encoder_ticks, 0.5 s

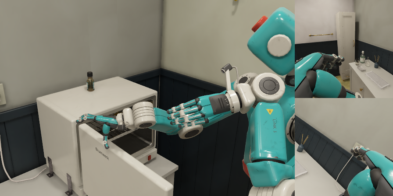R joints 49 20 -29 88 -11 -69 73, 513 -162 1175, 64 7 -76, 64 -61 48, 63, tips 10 -25 70, 14 87 70, 3 88 71, -8 88 68, -21 83 54. L joints 73 31 -29 139 34 -111 104, 341 74 1345, 60 -59 -54, -79 -56 -26, 63, tips 10 8 81, 14 -69 82, 3 -70 83, -8 -70 80, -19 -69 68. Torso joints 526. Camera 542 565 1593, -23 -89 -39, -97 25 2
2609,2272,1715,3047,1925,1263,2873,63,10,-25,70,14,87,70,3,88,71,-8,88,68,-21,83,54,2883,2397,1716,3624,2435,784,3235,63,10,8,81,14,-69,82,3,-70,83,-8,-70,80,-19,-69,68,526

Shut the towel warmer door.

2562,2266,1669,3020,1880,1311,2925,63,10,-24,70,14,87,70,3,88,71,-8,88,68,-21,83,54,2881,2397,1717,3627,2435,784,3235,63,10,8,81,14,-69,82,3,-70,83,-8,-70,80,-19,-69,68,527
